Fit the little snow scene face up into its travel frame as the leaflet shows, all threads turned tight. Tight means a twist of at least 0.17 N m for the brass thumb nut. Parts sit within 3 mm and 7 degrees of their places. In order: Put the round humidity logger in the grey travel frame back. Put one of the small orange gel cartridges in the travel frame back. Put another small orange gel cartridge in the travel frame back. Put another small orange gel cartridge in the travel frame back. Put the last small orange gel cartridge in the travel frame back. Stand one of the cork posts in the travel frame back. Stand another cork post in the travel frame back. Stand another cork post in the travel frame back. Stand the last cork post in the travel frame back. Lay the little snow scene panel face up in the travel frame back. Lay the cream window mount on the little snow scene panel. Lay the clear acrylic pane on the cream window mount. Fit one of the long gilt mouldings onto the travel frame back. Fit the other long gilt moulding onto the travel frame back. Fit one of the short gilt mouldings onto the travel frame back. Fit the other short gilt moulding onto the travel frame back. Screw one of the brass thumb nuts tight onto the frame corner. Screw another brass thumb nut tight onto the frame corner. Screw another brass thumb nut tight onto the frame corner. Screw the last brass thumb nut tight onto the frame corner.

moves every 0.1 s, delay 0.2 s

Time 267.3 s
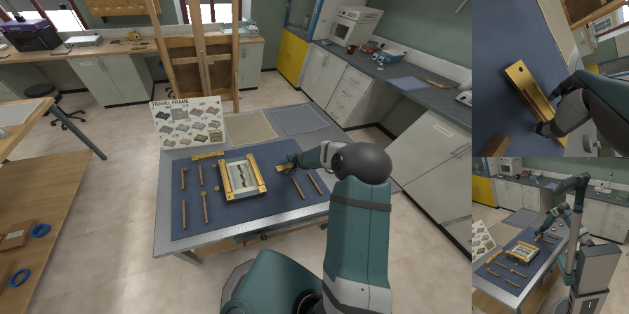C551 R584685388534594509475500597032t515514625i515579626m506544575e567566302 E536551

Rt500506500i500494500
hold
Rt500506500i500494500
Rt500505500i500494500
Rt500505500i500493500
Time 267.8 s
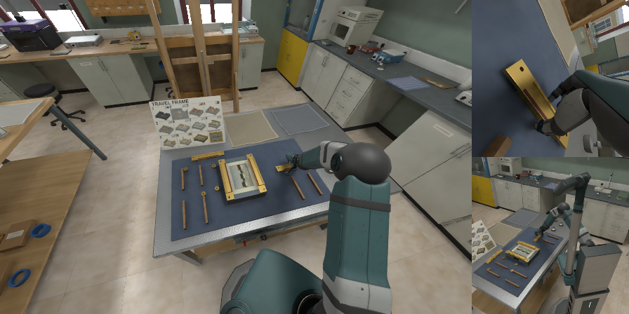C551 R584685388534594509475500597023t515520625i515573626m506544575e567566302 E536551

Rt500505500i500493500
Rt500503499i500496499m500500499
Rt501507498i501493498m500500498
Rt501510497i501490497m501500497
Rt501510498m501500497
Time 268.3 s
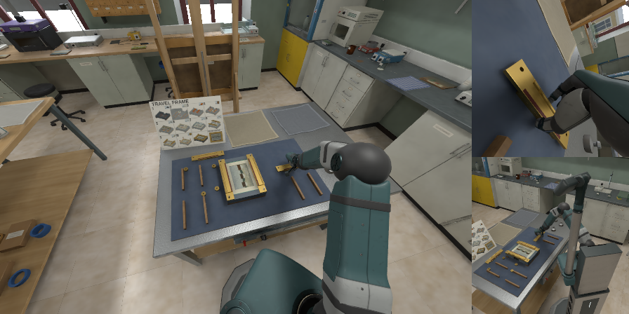C551 R584685388534594509475500597020t515522625i515569626m506544574e567566302 E536551

Rt501511498i501490498m500500497
Rm500500497
Rt501510498m500500497
hold
Rm500500497
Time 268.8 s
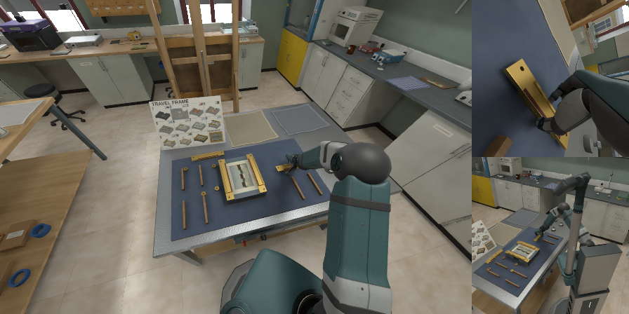C551 R584685388534594509475500597019t515523624i515569626m507544568e567566302 E536551

R493491500500500501500
R481475501500500503500m500500497
R468468503500500505500
R456473504500499506500t500510498m500500497
R449480505499499507500
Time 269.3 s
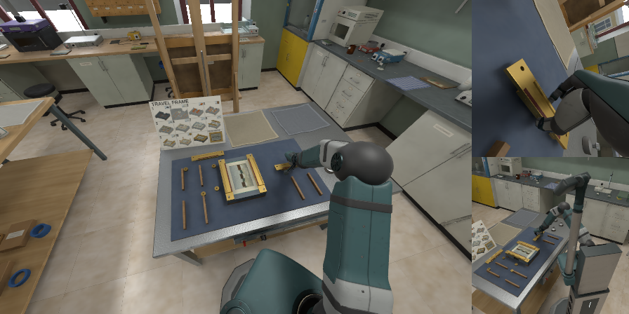C551 R576677389530595509475499597019t515523624i515569626m507544565e563561299 E536551

R447481505499500508500
R446481505499500508500
R446482504499500507500
R446482505498499507500
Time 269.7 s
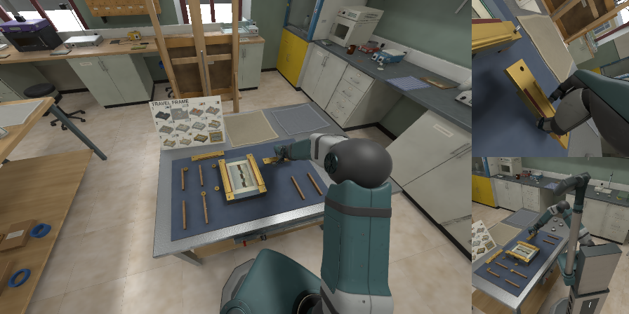C551 R557670391521597508474497597019t515523624i515569626m507544563e554557296 E536551

R446481505498500507500
R446481505498500507500
R446482505498500507500
R446482505497501507500
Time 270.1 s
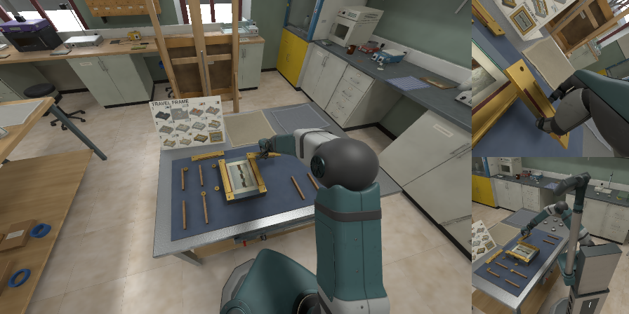C551 R531661393510599505474497597019t515523624i515569626m507544563e546555294 E536551

R446482505497501507500
R452490504498501506500
R463506502499500505500
R478513501499500503500
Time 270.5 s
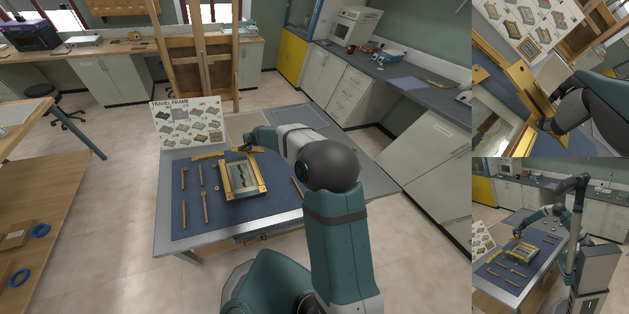C551 R512654395501600502475499597019t515523624i515569626m507544563e539557294 E536551

R490508501
R497501500
hold
hold
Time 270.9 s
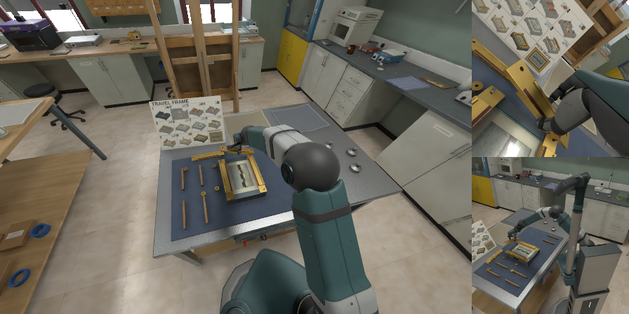C551 R504658396498600500475499597019t515523624i515569626m507544563e536560296 E536551

R499502499t501509499i501491498m500501500
R499503498501501501500t501508499
R500503498i501492498
R500503499t501507499
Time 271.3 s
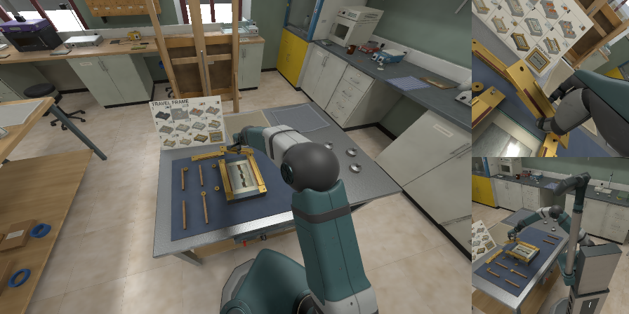C551 R503659395497600501476498597019t515523624i515569626m507545563e536560296 E536551

R498507499m500500501
R496511499i501493499
R496512499500500500500t500507499
R497512499m500500501
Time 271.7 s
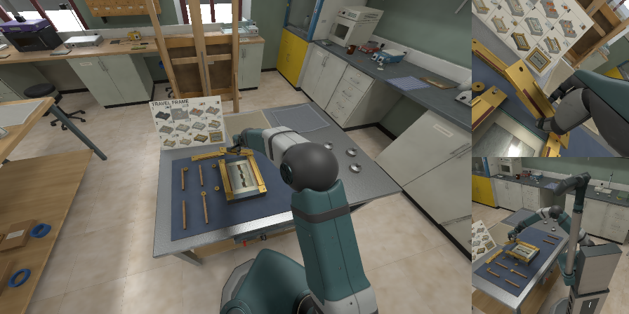C551 R502662395497600501476498597020t515522625i515569625m507545564e535561297 E536551

R498513499
R499512499
R500507499500500500500
R500503499
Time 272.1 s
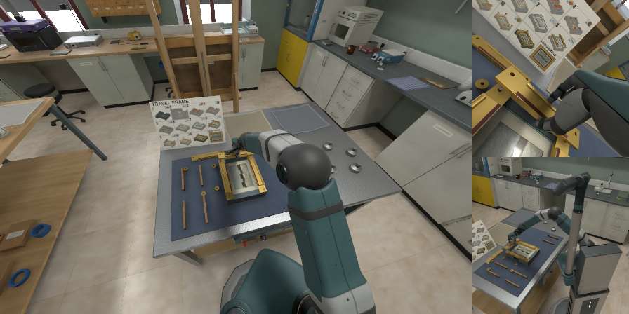C551 R501667395496600501476498597020t515522625i515569626m507545564e534563298 E536551

hold
R500499500
R500496500
R500492499
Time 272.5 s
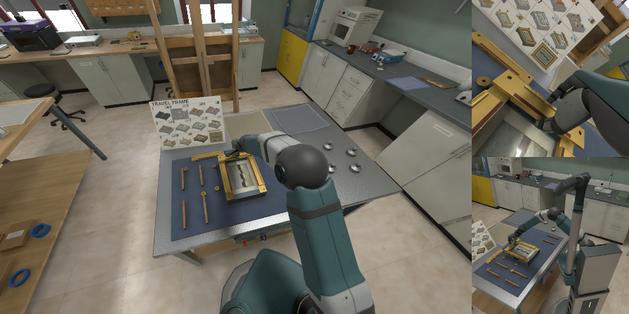C551 R501668394496600501476498597020t515522625i515569626m507545564e534564299 E536551

R501490495
R502491491
R502495493
R501498498
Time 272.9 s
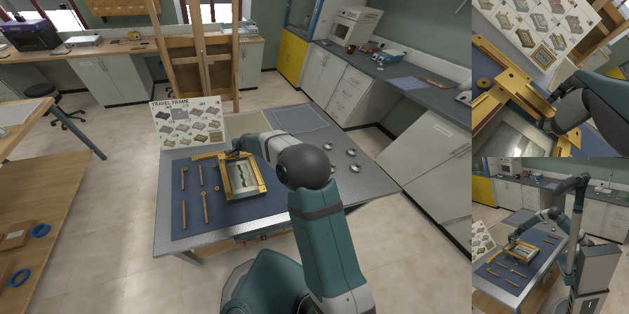C551 R502665392496600501476498597020t515522625i515569626m507545564e535561296 E536551

hold
hold
R501498500499502501500t501509498i500492498m500500501
R502497501499503501500t502512497i501489497m500499500
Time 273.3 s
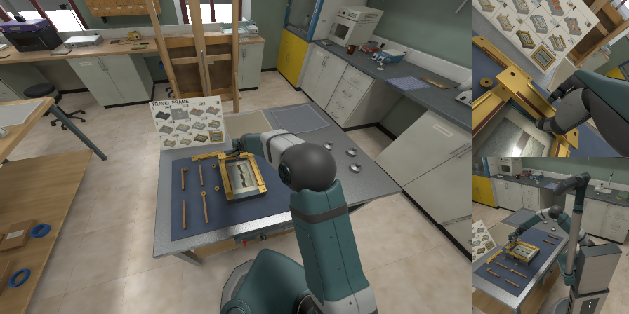C551 R502664392496600501476498597020t515522625i515569626m507545564e535560296 E536551

R502498501499502501500m500500499
hold
R500502500500500500500m500501499
R500505500t500511498m500500499
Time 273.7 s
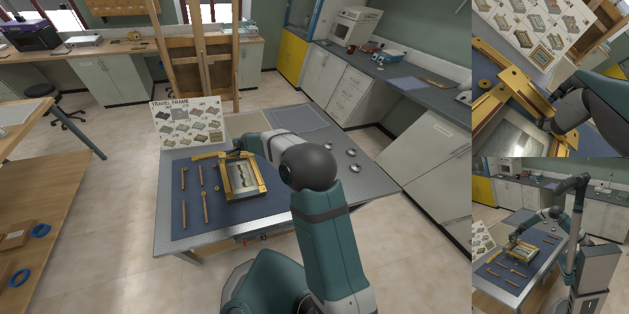C551 R502663392495600500478499598019t515523624i515569625m507545564e535560296 E536551

R500507500
R499508500
R499509499
R499509499
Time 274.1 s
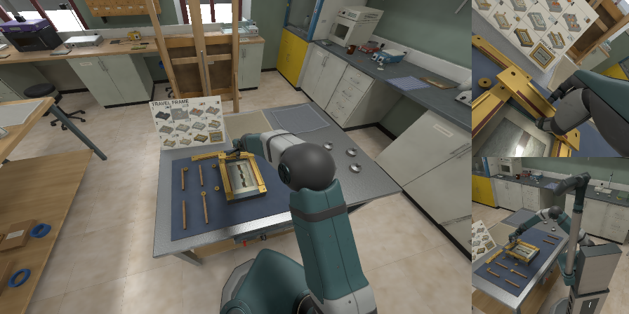C551 R502666392495600500478499598019t515523624i515569625m507545563e535562297 E536551

hold
R500501500
hold
hold
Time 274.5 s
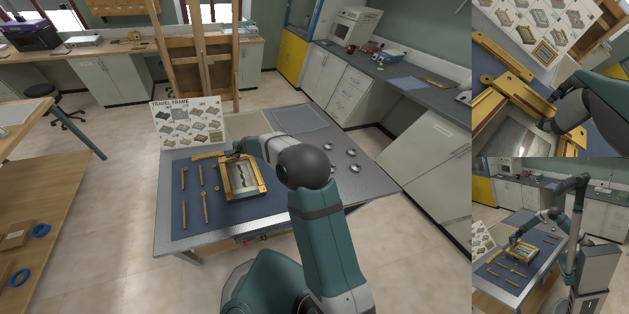C551 R502669392495600500478499598019t515523624i515569625m507545563e535563298 E536551

R500499500
R500498500
hold
hold
R500499500
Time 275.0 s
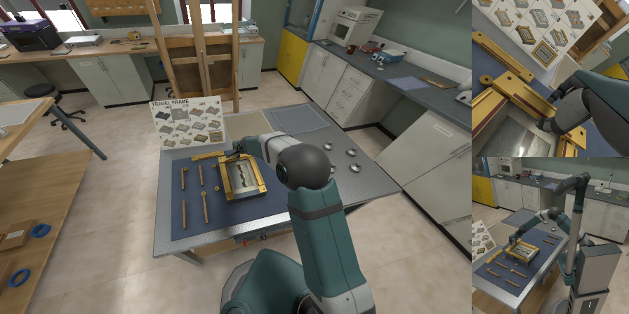C551 R502668392495600500478499598019t515523624i515569625m507545563e535563298 E536551

hold
hold
hold
R500500499
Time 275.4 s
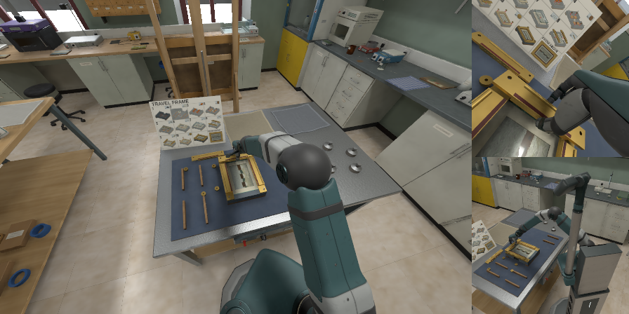C551 R502668392495600500478499598019t515523624i515569625m507545563e535562298 E536551

hold
R500500499
R500500499
R500500499
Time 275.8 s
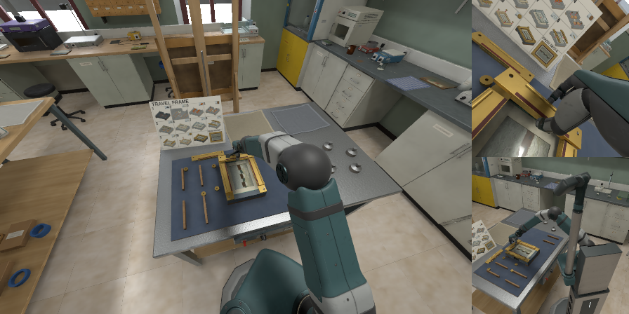C551 R502668392495600500478499598019t514523624i515569625m507545563e535562298 E536551

R500500499
hold
R500500500
hold
R500501501
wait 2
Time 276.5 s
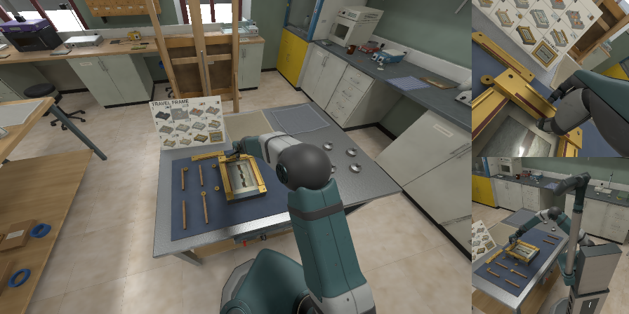C551 R502669392495600500478499598019t514523624i515569625m507545563e534563298 E536551

R500499501
hold
R500500500
R501501499
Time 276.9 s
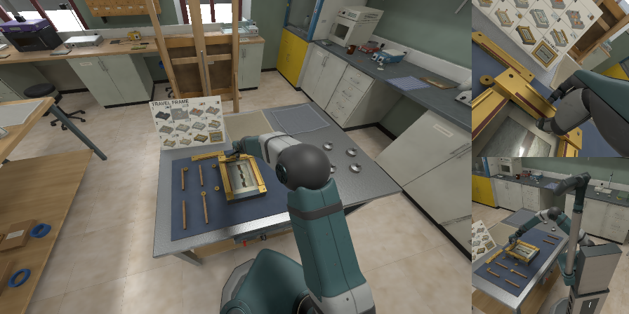C551 R502669392495600500478499598019t514523624i515569625m507545563e534563298 E536551

hold
R500500499
hold
hold
R500500500
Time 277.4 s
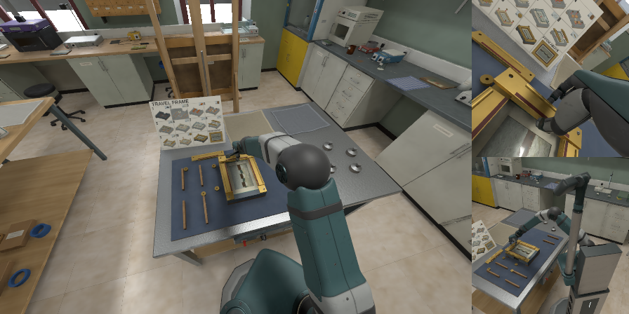C551 R502669392495600500478499598019t514523624i515569625m507545563e534563298 E536551

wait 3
R500499499
R500498500
R500498500
hold
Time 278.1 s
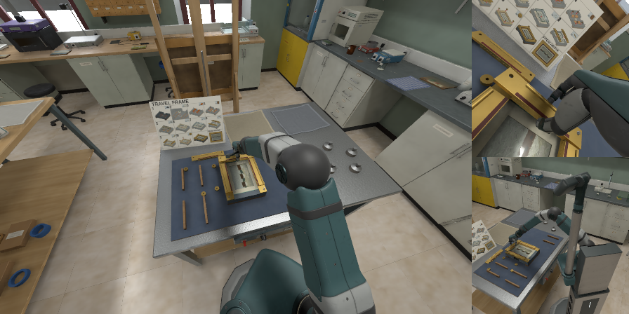C551 R502669392495600500478499598019t514523624i515569625m507545563e534563298 E536551

hold
R500503499
R500506499
R500505500
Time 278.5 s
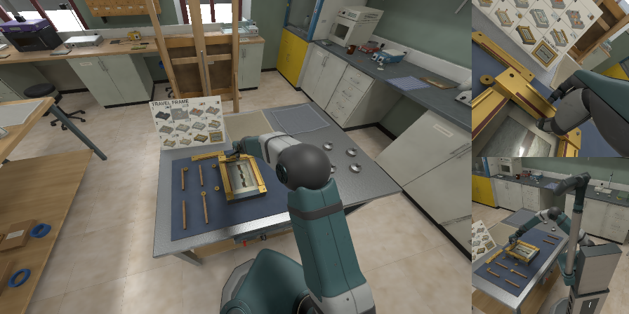C551 R502669392495600500478499598019t514523624i515569625m507545563e534563298 E536551

R500502501
hold
R500500501
R500500500
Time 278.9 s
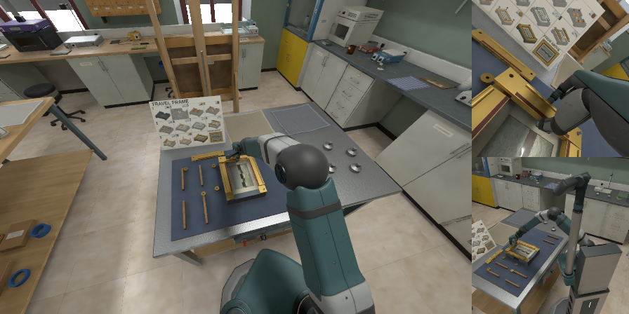C551 R502671392495600500478499598019t514523624i515568625m507545563e534564299 E536551

hold
R500500499
R500500499
R500500498
hold
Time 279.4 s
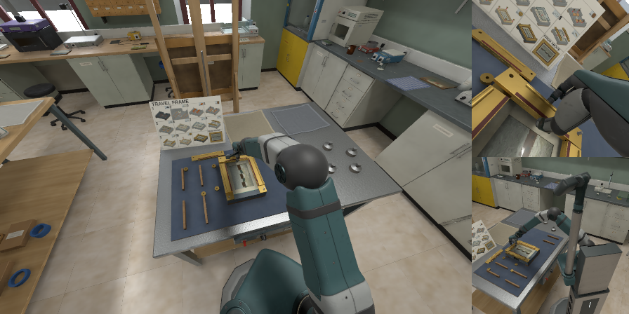C551 R502671392495600500478499598019t514523624i515568625m507545563e534564299 E536551

R501500498
hold
R500500499
hold
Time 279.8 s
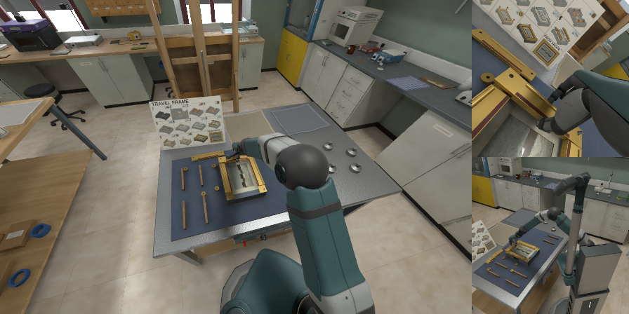C551 R502671392495600500478499598019t514524624i515570625m507545563e534564298 E536551

R500501500
hold
hold
R500500500
hold
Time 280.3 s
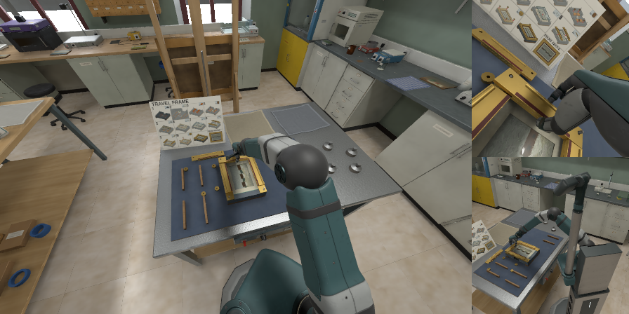C551 R502671392495600500478499598019t514523624i515569625m507545563e534564299 E536551

hold
hold
R500500500
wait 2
R500501499
hold
R501501499
hold
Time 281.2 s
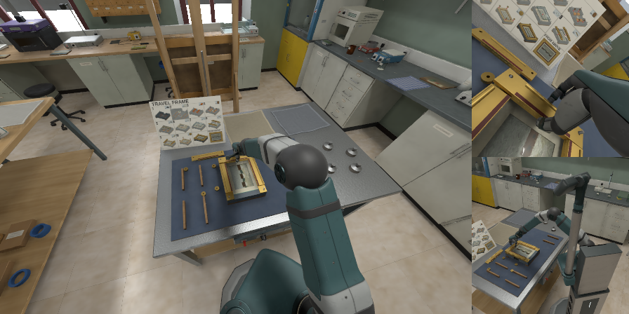C551 R502672392495600500478499598019t514524624i515569625m507545563e534564299 E536551

R501501500
R500501501
R500502501
R500503500
R500503499
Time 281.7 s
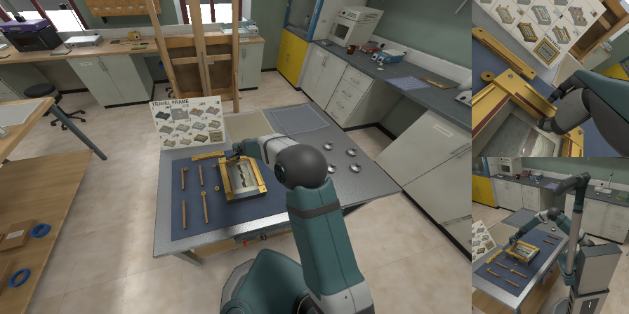C551 R502672392495600500478499598019t514523624i515569625m507545563e534565299 E536551

hold
R500500499t502508499i501491498
Rt500503500i500497500
Rt500499500i500501500
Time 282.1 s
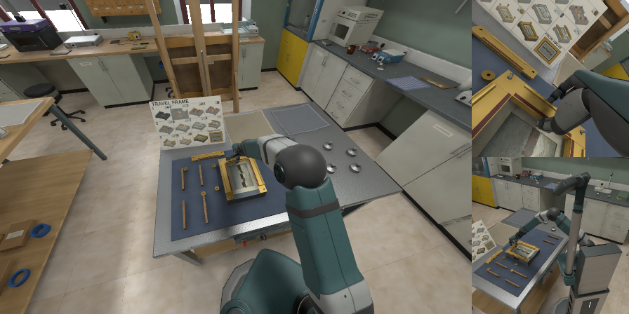C551 R502673392495600500478499598020t514523624i515570626m507545563e534565299 E536551

Rt500497500i500503500
R500500500t500495500i500504500
Rt500494500i500506500m500499505
Rt500496500m500498507
Rt501498500i501502500m500499507
Rt501500500m500500506
